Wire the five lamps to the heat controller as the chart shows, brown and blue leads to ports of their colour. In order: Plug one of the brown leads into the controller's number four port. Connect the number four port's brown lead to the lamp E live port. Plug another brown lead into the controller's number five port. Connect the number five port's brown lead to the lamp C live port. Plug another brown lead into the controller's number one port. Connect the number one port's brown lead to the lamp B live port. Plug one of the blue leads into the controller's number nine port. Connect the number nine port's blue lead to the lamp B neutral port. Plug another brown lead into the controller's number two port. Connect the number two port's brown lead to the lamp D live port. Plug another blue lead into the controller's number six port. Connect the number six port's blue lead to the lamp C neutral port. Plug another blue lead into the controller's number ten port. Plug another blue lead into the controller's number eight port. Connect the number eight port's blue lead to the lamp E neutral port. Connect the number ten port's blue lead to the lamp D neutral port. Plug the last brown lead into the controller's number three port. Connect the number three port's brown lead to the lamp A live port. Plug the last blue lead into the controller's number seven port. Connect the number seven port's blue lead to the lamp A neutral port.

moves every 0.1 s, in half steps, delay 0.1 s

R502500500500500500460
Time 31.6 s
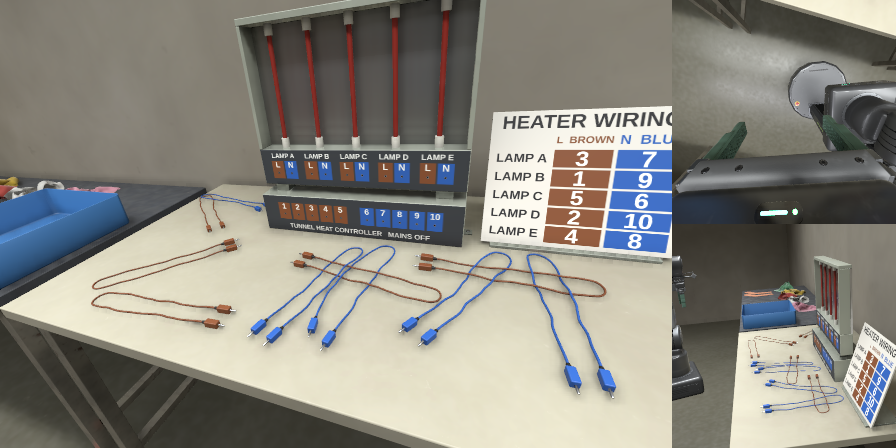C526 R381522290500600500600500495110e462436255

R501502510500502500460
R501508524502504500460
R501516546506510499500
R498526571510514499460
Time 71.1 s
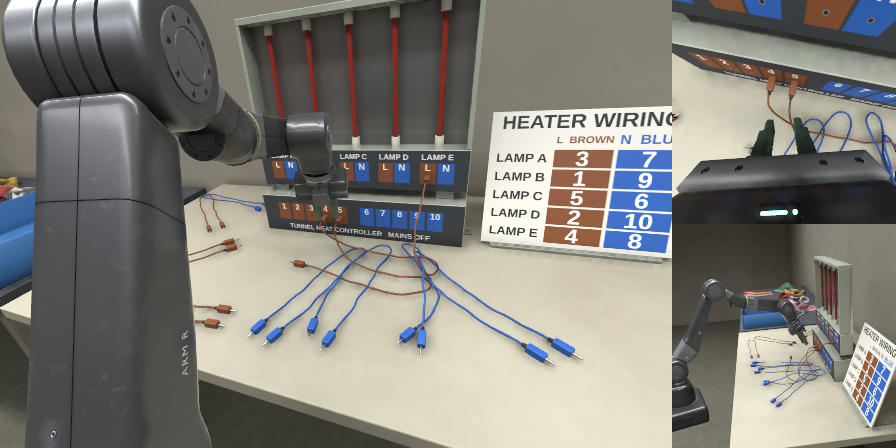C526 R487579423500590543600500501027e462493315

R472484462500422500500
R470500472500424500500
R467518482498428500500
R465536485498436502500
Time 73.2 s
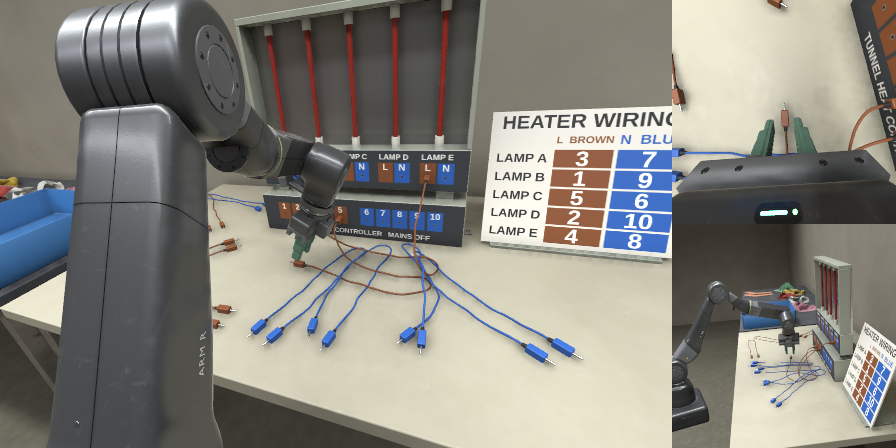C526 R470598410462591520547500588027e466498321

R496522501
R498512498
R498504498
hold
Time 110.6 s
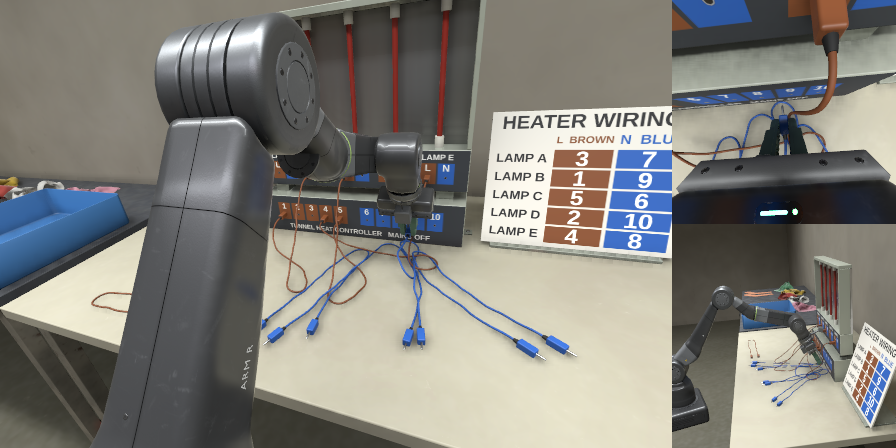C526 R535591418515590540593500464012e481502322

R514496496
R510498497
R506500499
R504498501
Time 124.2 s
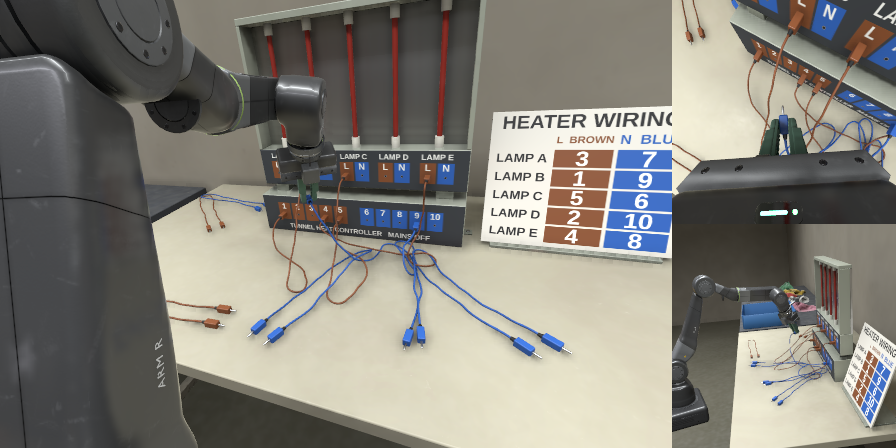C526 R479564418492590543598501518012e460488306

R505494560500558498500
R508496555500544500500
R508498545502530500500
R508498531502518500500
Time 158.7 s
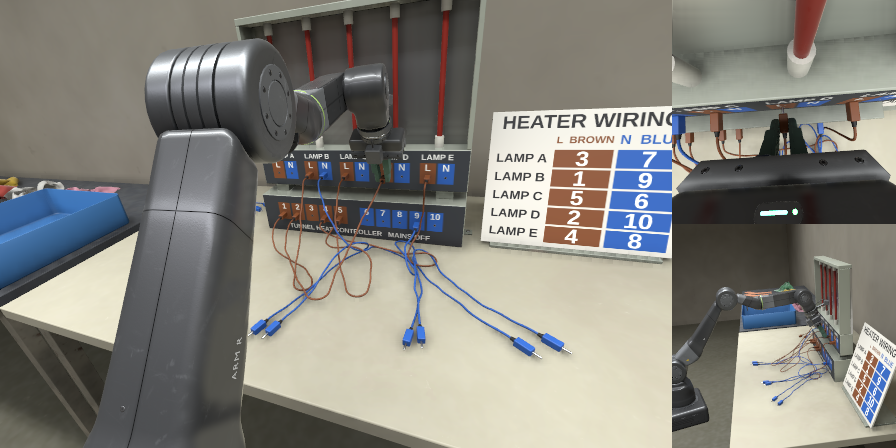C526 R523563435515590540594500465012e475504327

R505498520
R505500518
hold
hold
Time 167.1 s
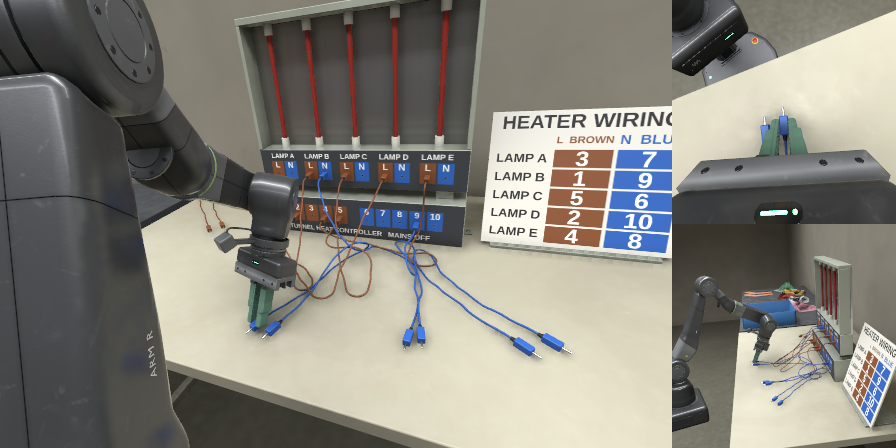C526 R454599362474591467422500562012e455489308

R509438509500528500500
R516438514498542502500
R525446523498558502500
R531454530500568500500
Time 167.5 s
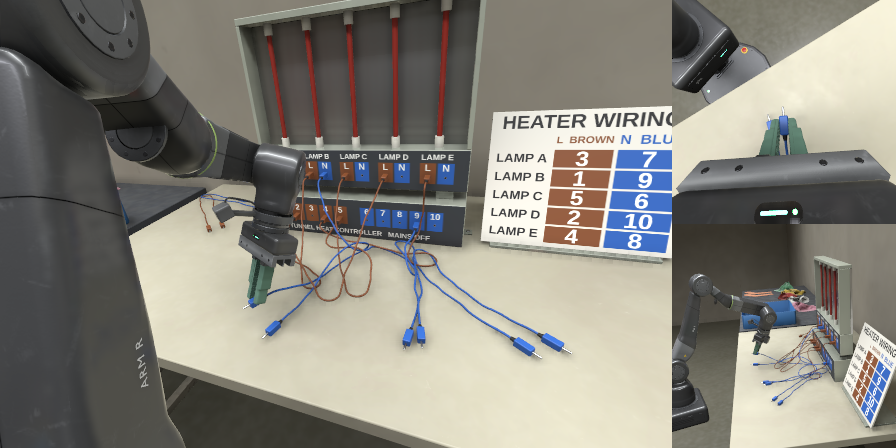C526 R456588364467591473436500577012e457486302

R535464533500572500500
R541474535500574502500
R546484538500576500500
R548490538500576500500
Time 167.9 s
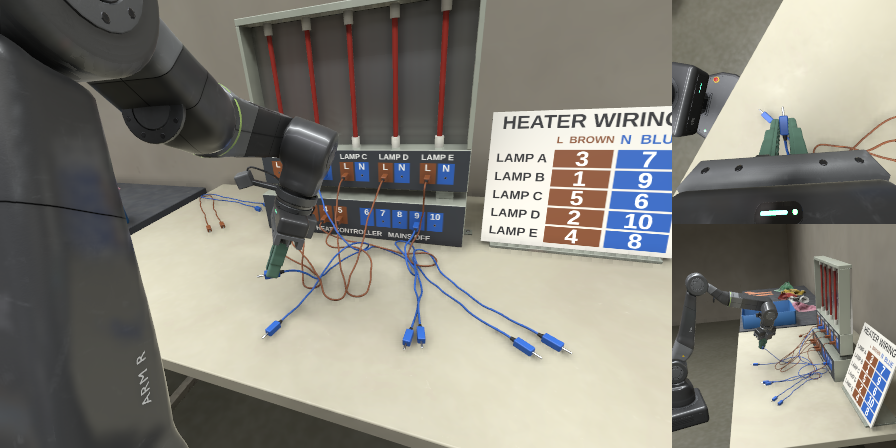C526 R466579373457590497494500600012e463484296

R548494540502574500500
R550496539502574500500
R548496540500576500500
R548494538500576500500
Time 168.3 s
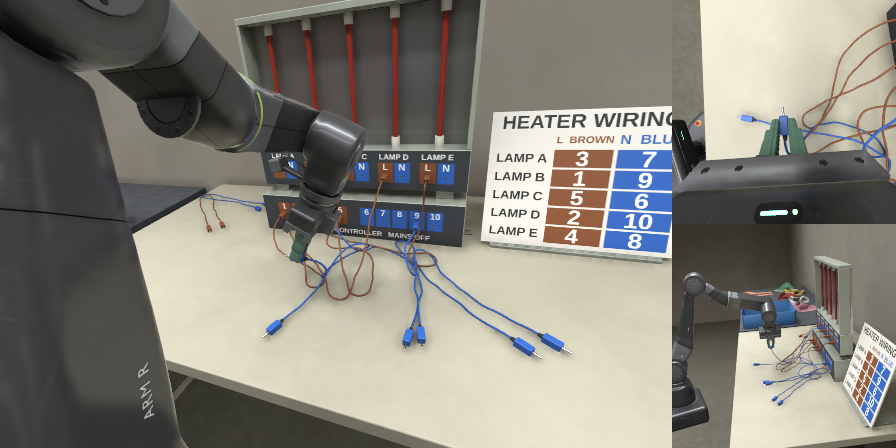C526 R477578382462590521550501587012e465483293

R548494538502574498500
R550496539502574498500
R546498542502576500500
R545502544502576500500
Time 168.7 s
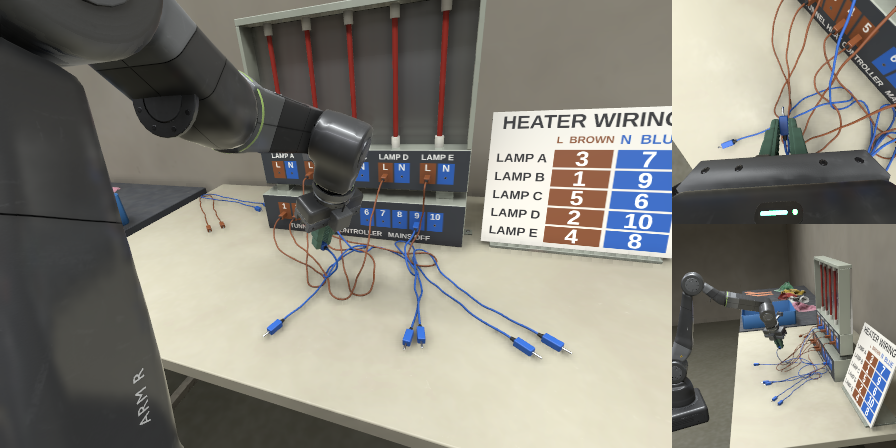C526 R487578390477590537586500552012e465483292

R541508545500574500500
R537514545500572500500
R533516548502562498500
R527516547502550498500
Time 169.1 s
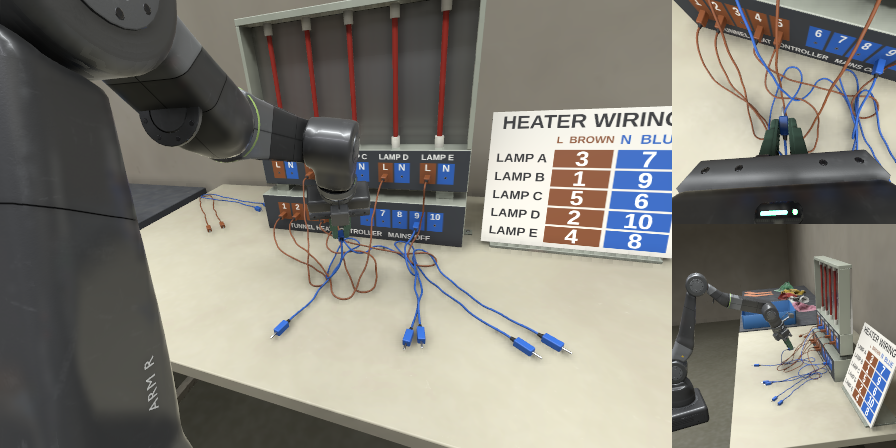C526 R496579400500590544600501497012e464485298

R520514538500536498500
R514512528500522498500
R509508519502512500500
R506504513502506500500
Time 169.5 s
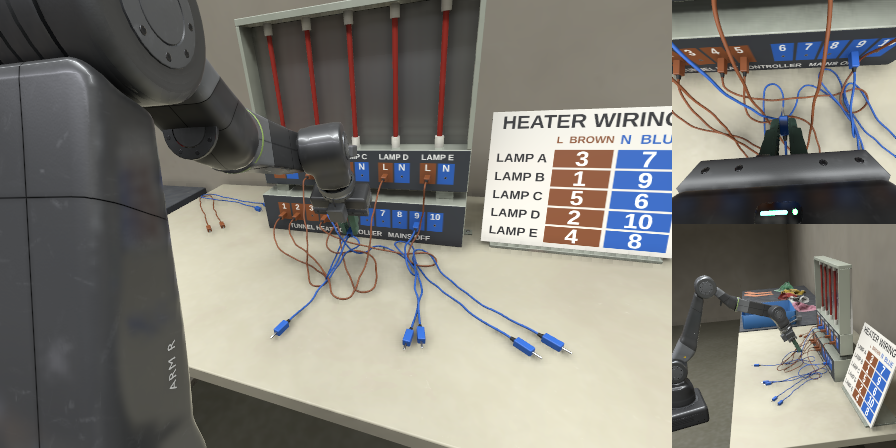C526 R501583410514590542594500467012e464489308

R503502508
R501500504500502500500
hold
R500500498
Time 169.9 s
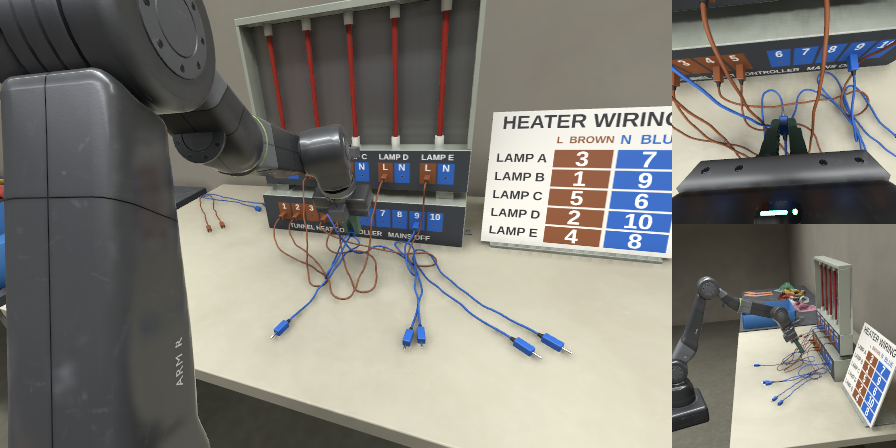C526 R502584411516590542594500465012e464490309

R500500498
hold
hold
R507510519
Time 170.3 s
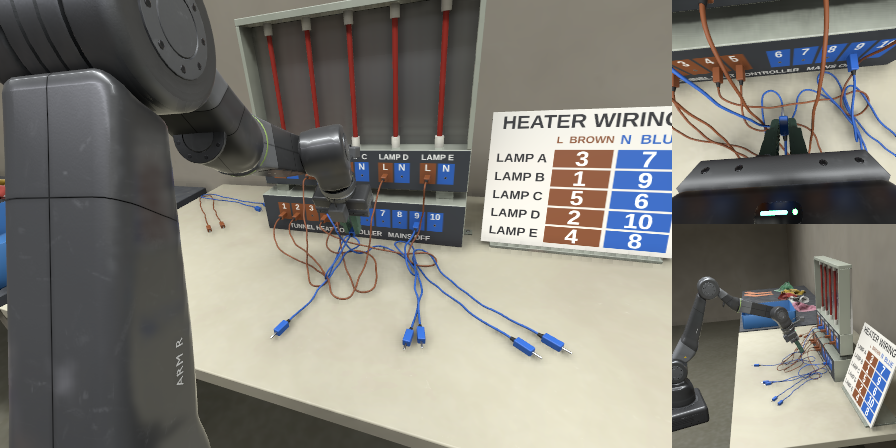C526 R502584411516590542594500465012e464490309

R516522540498500500500
R519528546
R516524542
R516514540
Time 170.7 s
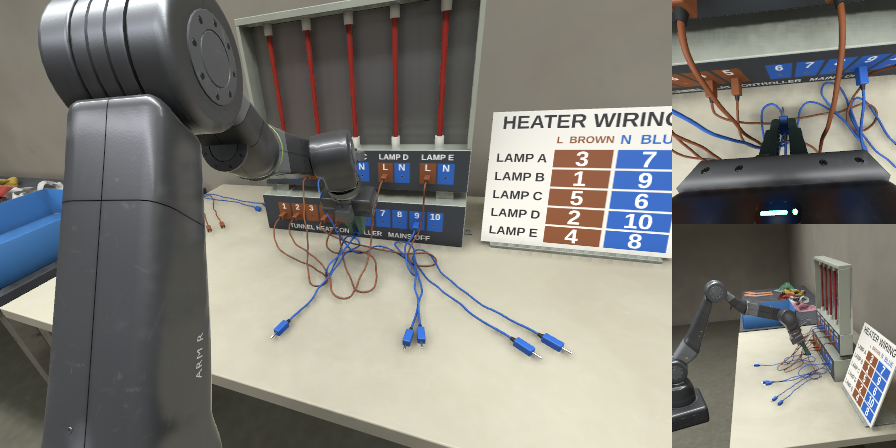C526 R505589420515590540594500465012e466495317

R516508540
R513502535
R510498527
R507498521
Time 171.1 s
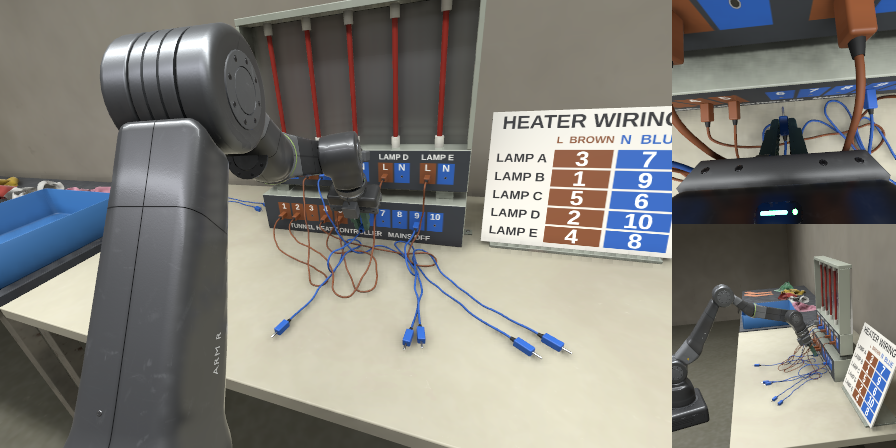C526 R509591428515590541594500465012e468501325

R507498517
R506498515
R507496517
R507500521
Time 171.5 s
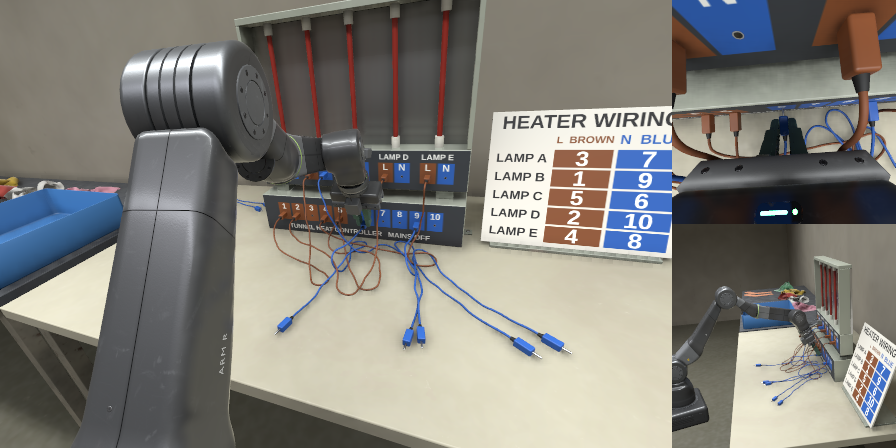C526 R510591433515590540594500465012e470505329

R507500519
R507500517
hold
hold
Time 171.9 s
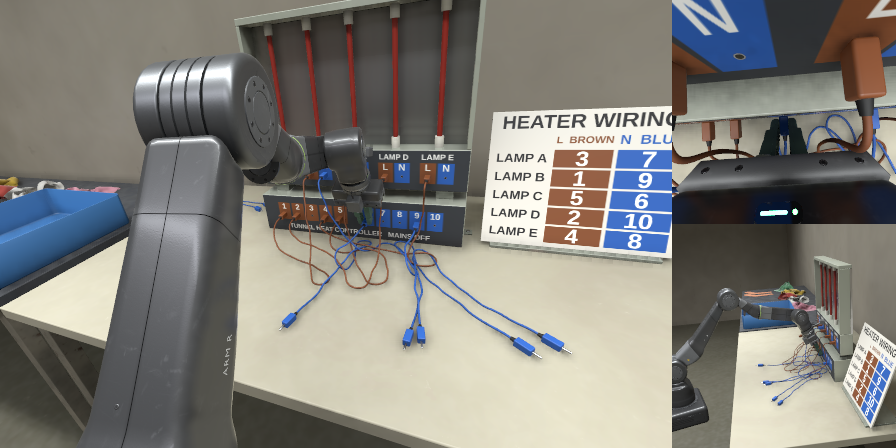C526 R511591434515591540594500465012e470507330

R500498502502500500500
R500498498500500500500
R499498496
hold
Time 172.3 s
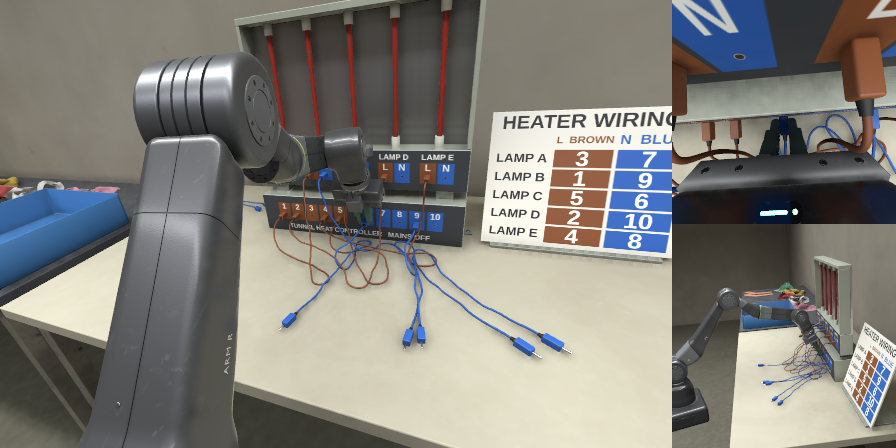C526 R511591434515591540594500465012e470506330

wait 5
R499498496
R499498496498500500500
hold
hold
R499498496500500500515
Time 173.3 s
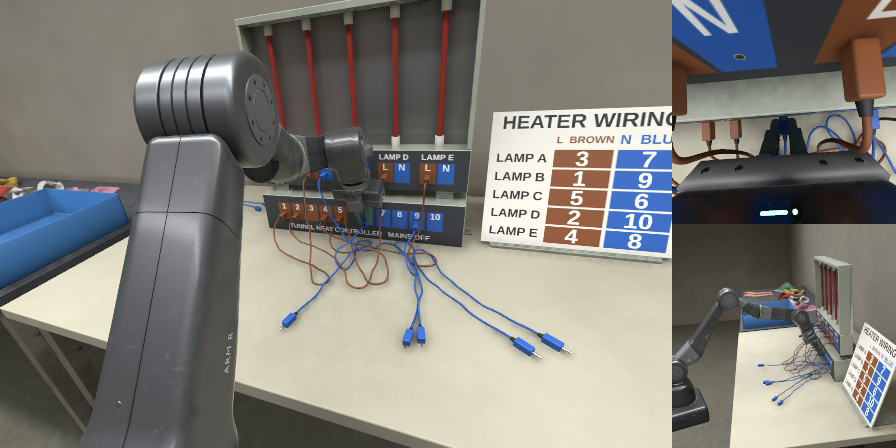C526 R511591434515591540594500465012e470506330

hold
hold
R499498496498500500500
hold
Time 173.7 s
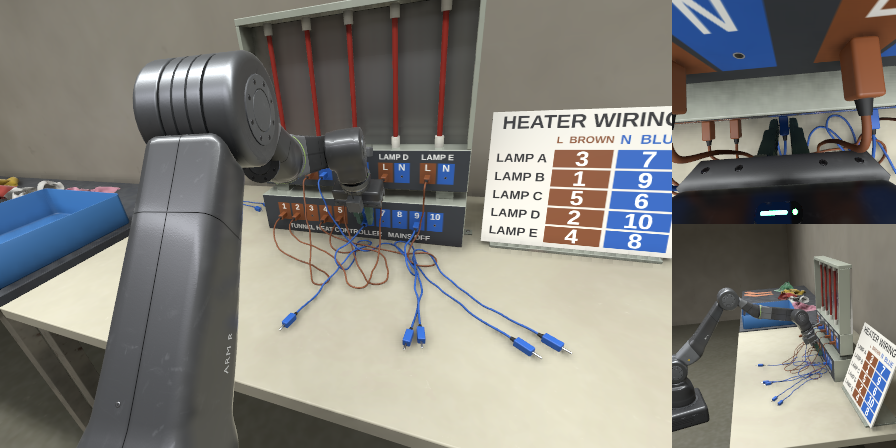C526 R511591434515591540594500465025e470506330

R498498498
hold
hold
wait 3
R500498500
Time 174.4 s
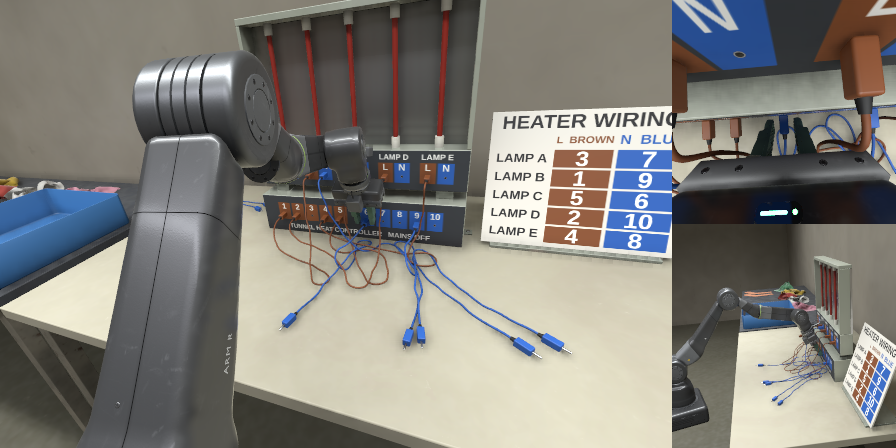C526 R511590434515591539594500465027e470506330

hold
hold
hold
R495492491
R491484481500498500500
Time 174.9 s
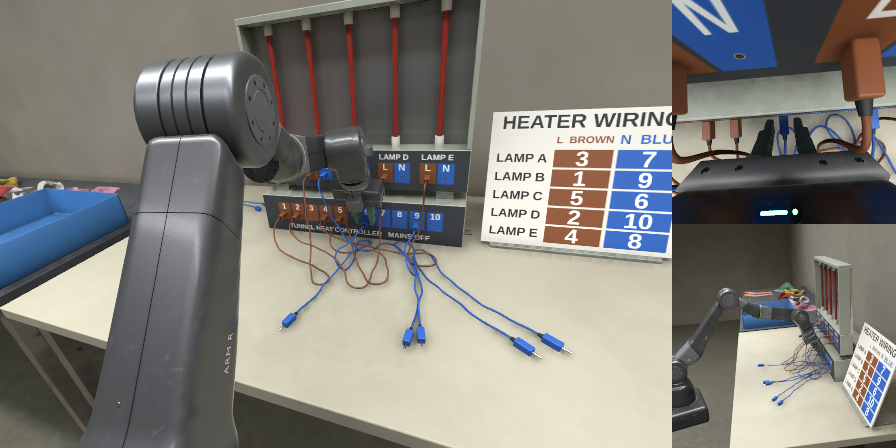C526 R511590434515591539594500465027e470506330

R487474467500492500500
R481466454500484500500
R476460445500472500500
R473458439500458500500
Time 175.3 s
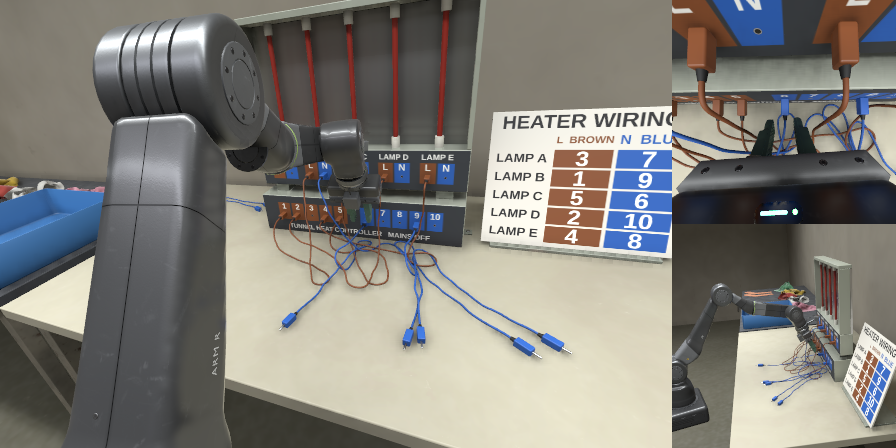C526 R507584426511591541597500474027e469500323

R473460439498442500500
R471464441498430500500
R468472446500424500500
R466478444500422502500
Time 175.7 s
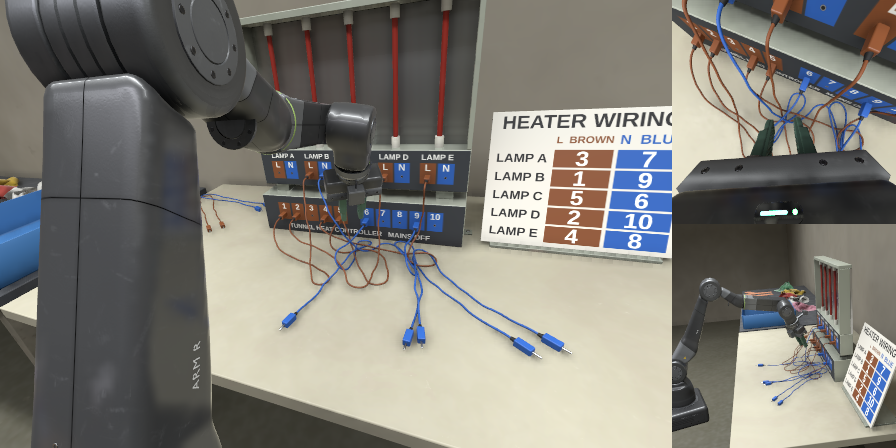C526 R501576413492591541598499520027e469492310

R464486445498422502500
R462494445498422500500
R458504443500422500500
R458508443500422500500
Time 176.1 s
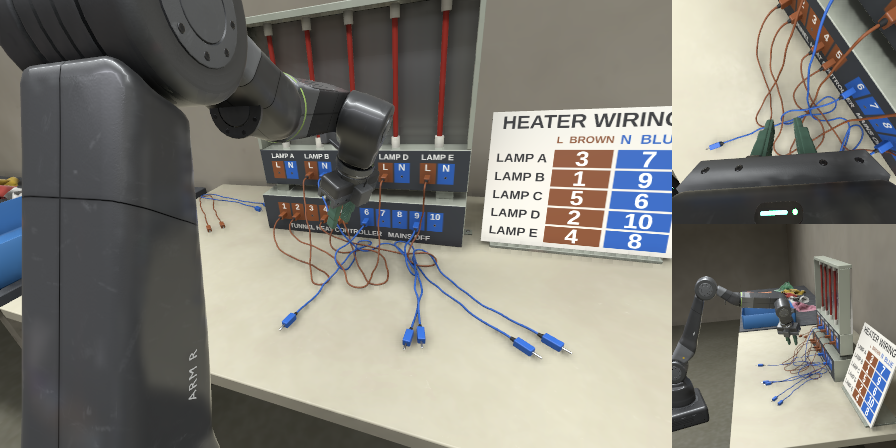C526 R493574401470591529569499572027e471489306

R456510444498422500500
R456510444498422500500
R456510444498424500500
R456510444498424500500
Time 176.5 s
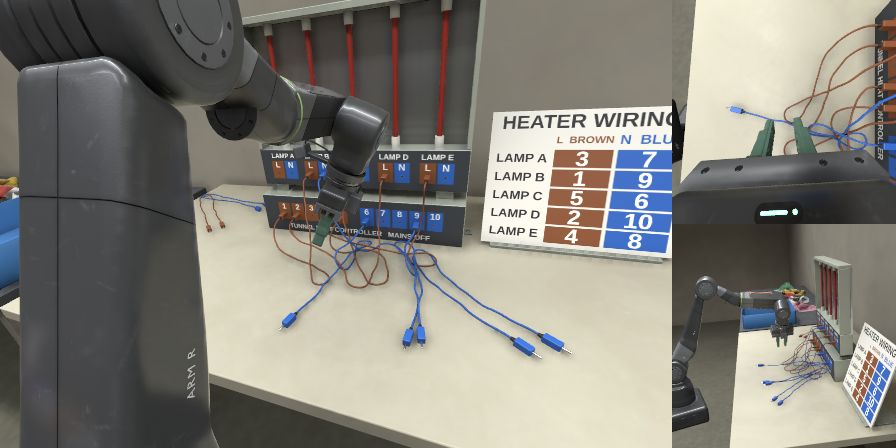C526 R483576389459591507517500599027e470489306

R456510444500422500500
R458510443500422500500
R458510445498426500500
R458512447498430500500
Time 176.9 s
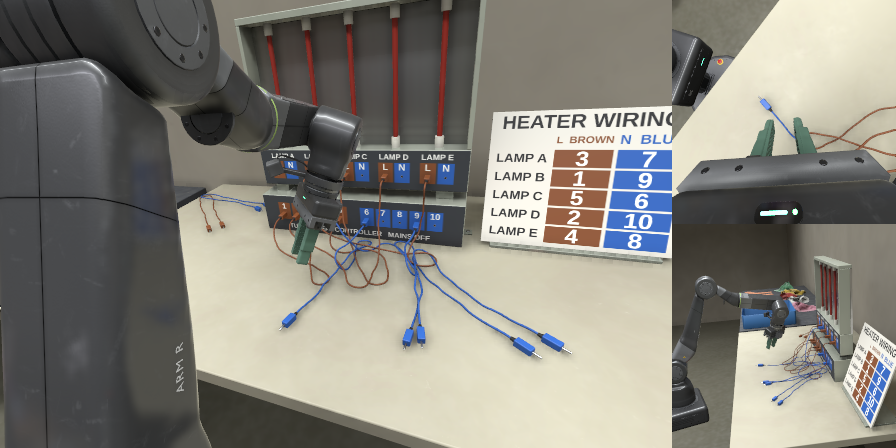C526 R474579377462591483458500591027e466489306

R462520449500438500500
R467526452500450500500
R474528461500466500500
R482528472500480500500
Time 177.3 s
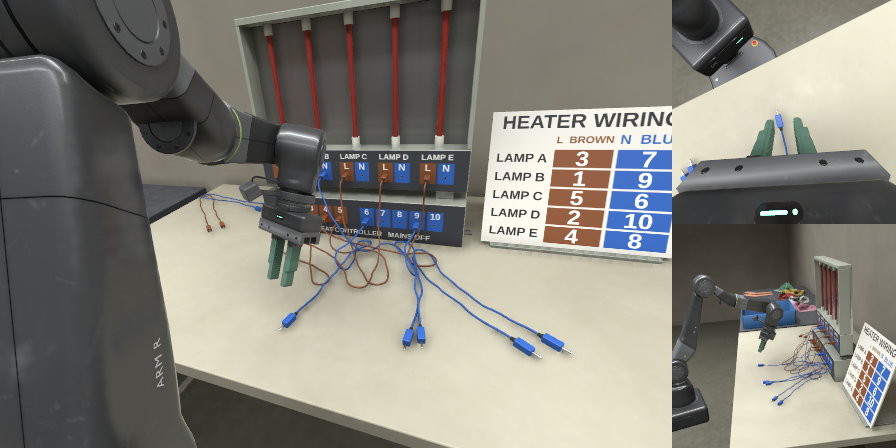C526 R466584366473591468424500565027e460488305

R487522482500490500500
R492514487500494500500
R495508491500496500500
R497504494
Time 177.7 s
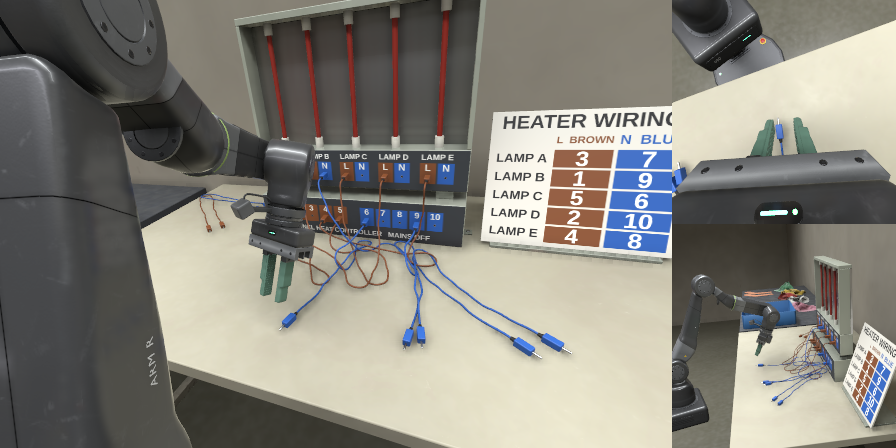C526 R463589362476591466419500558027e458488305

R499502496
hold
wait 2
R506508501500498500500
R513522504500496500500
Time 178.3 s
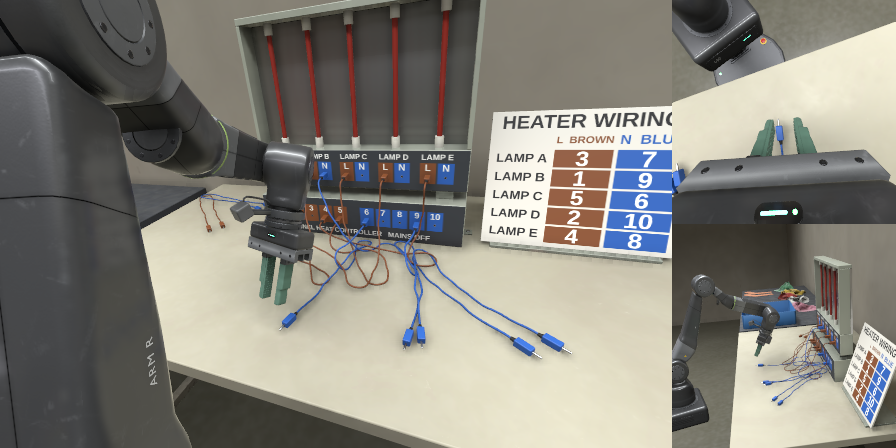C526 R463589362476591466418500558027e458488306

R520536509500496500500
R524544511500494500500
R519542505
R510536501502498500500
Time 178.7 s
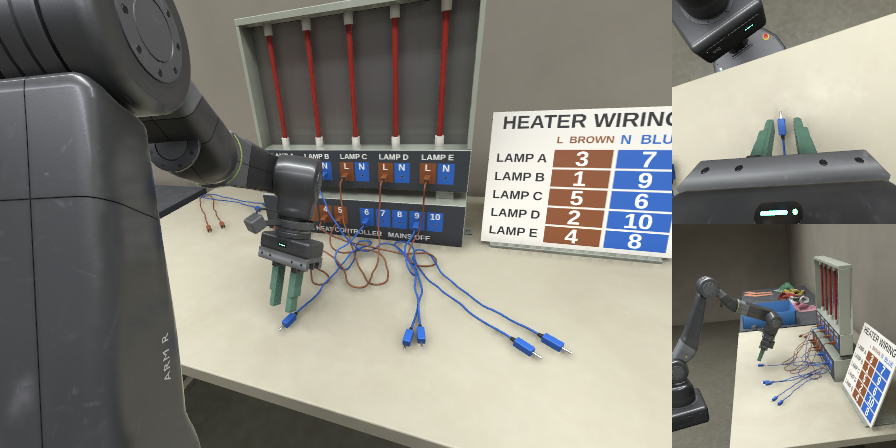C526 R468598364477590464416500555027e460492313

R504524497502498500500
R499514496
hold
hold
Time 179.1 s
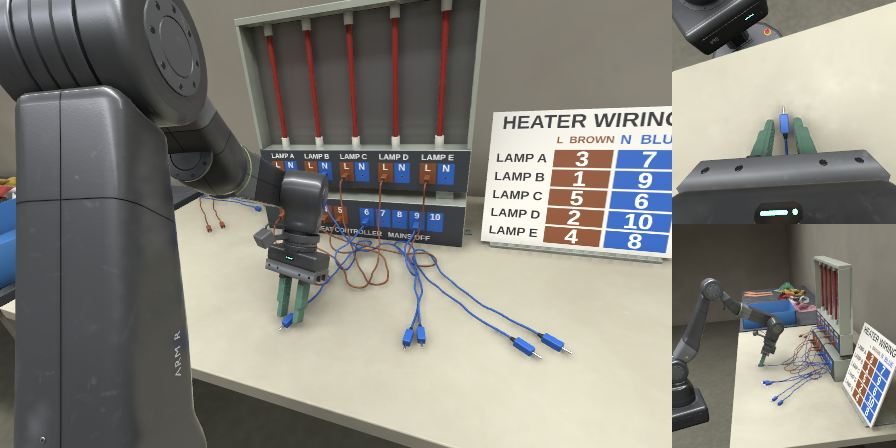C526 R469603364477591464416500554027e460493314

R500498498500500500473
hold
hold
hold
hold
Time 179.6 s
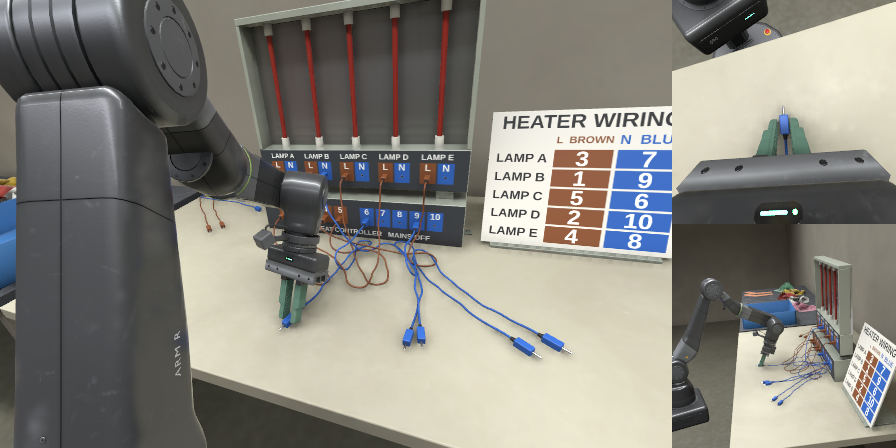C526 R469603364477591464416500554012e460493314

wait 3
R500488500500502500500
R500476500500504500500
R502458502500508500500
R503444504500516500500
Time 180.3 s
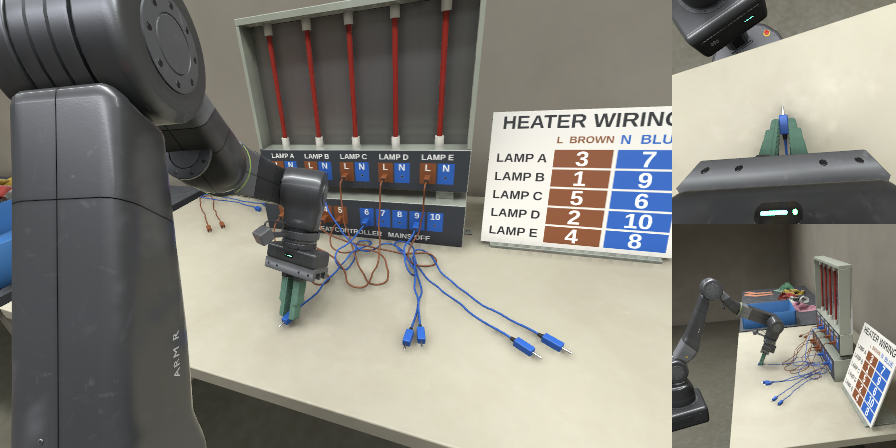C526 R469600364477591465417500555012e460492313

R508436513500530500500
R513436522500546500500
R519444534500560502500
R524454541500570502500
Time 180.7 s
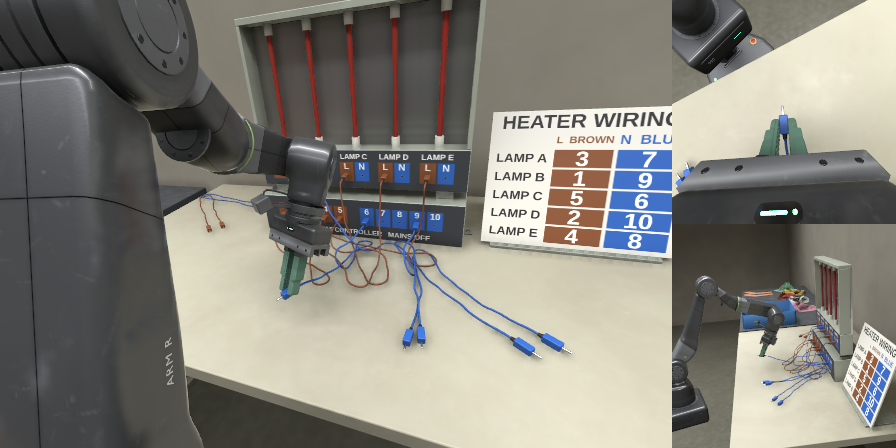C526 R471586369468591473436500577012e464489306

R529462548500576500500
R530466552500576500500
R530472554500576500500
R532476554500578500500
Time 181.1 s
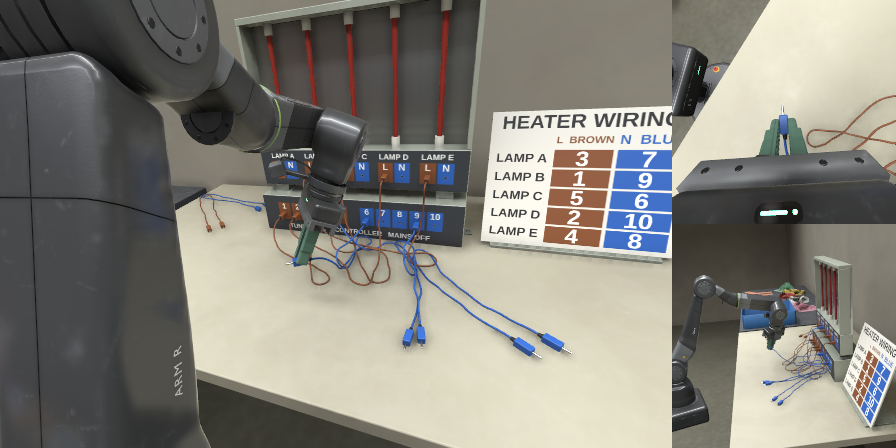C526 R477578379458590492482500598012e467488304

R532476554502578500500
R532474554502578500500
R532472554500578500500
R532470554500578500500
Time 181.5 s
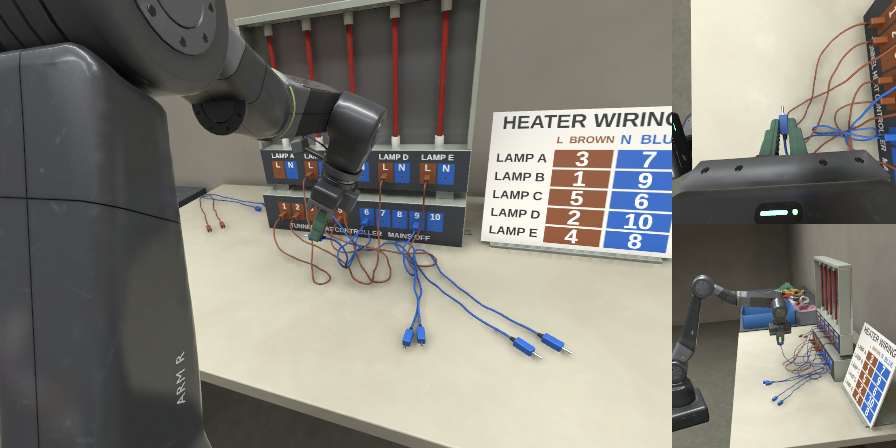C526 R485572393462590520547501588012e469487302

R530470554502578500500
R530470554502578500500
R532474554502578500500
R534482556502578500500
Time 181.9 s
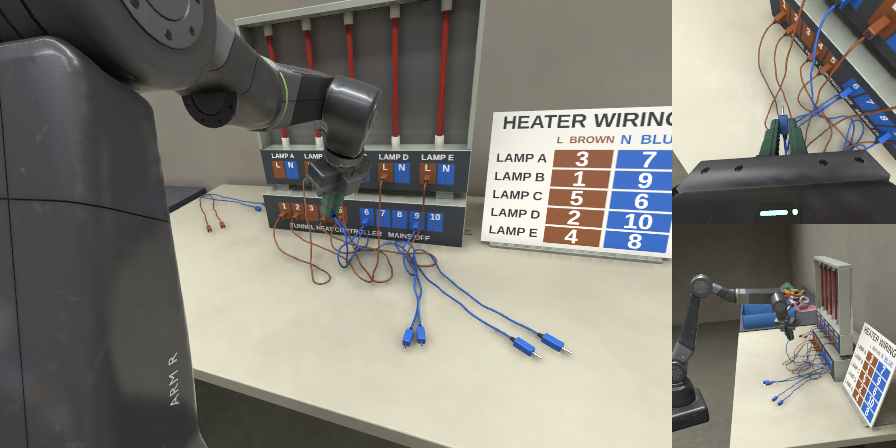C526 R492566405480590538589501545012e467487302

R532488556500576500500
R533490558500572498500
R530494556502564498500
R526496553502552500500
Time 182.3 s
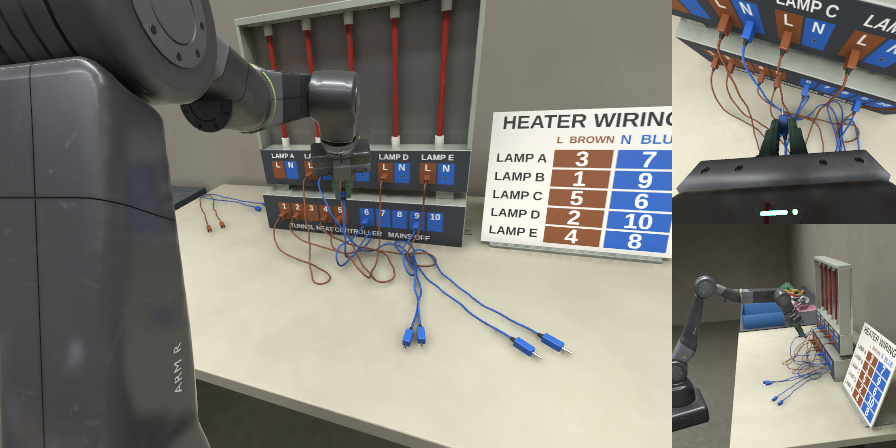C526 R499564417501590543600500497012e466489307

R520496544502534500500
R515498534500520500500
R509498521500512500500
R506500513
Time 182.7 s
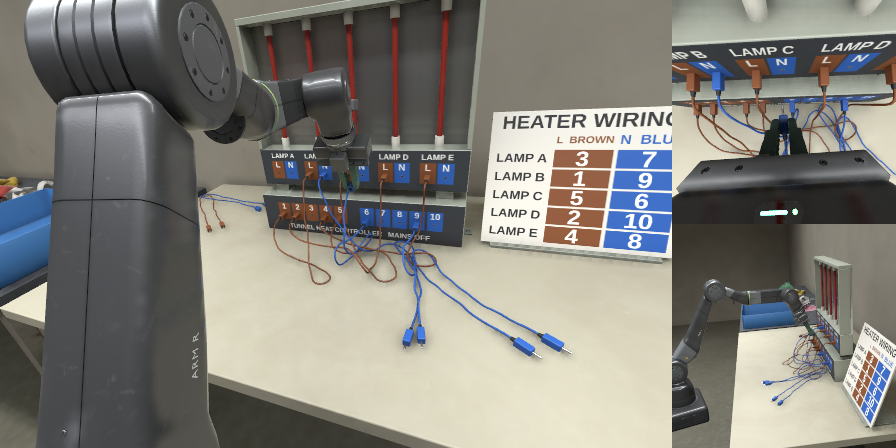C526 R504563427513590541595500468012e465495317

R503498508502502500500
R503498504500502500500
R500498500
hold
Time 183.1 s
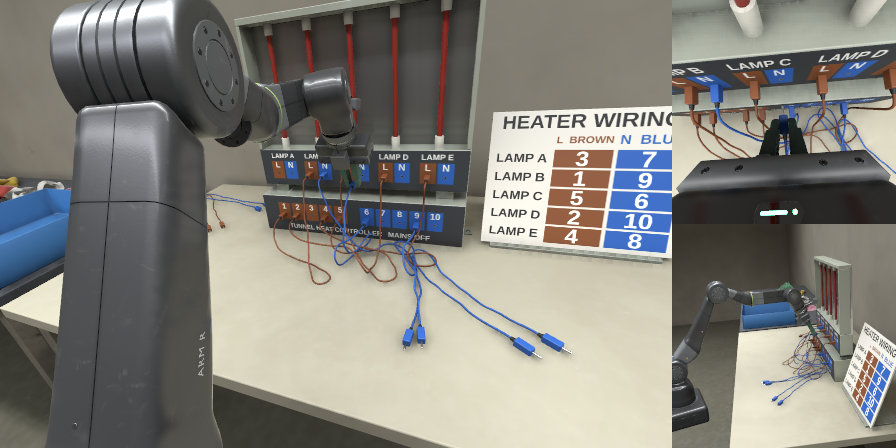C526 R505563430515590541594500465012e466497319

hold
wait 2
R507500517
R513500536
R513500536
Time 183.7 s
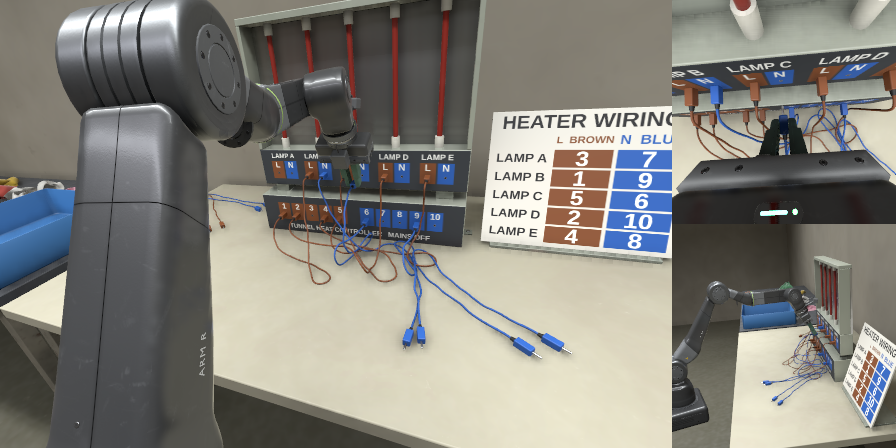C526 R505563431515590541594500465012e466498321

R512498527
R509496519
R507498517502500498500
R507498517
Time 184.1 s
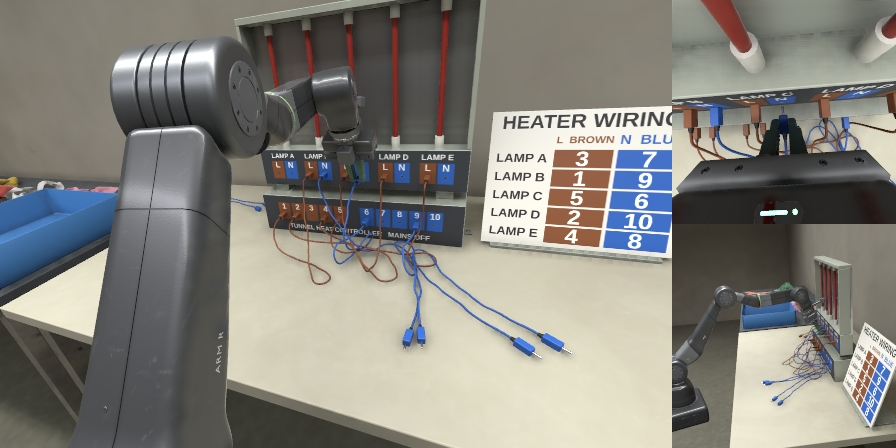C526 R508563439515590541594500465012e468504328

R505498518
R507498519
R507498519
R507500517504500499500
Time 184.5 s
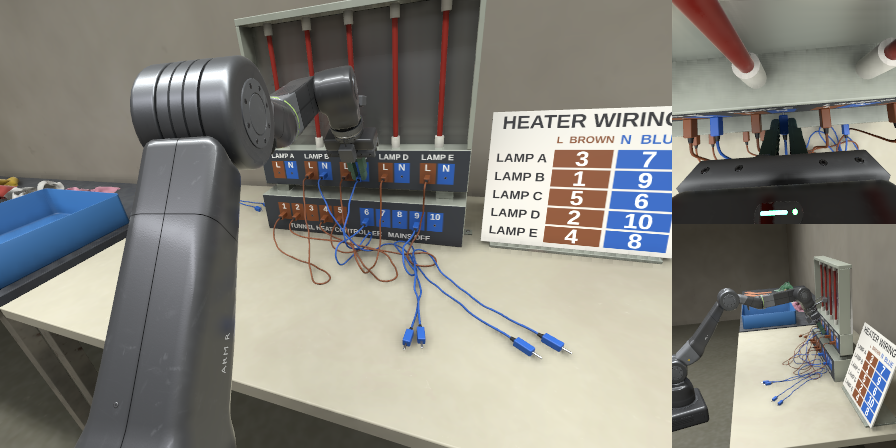C526 R509563441515590540594499465012e469507331

hold
hold
hold
R501498504502500500500
R498498498500500500500
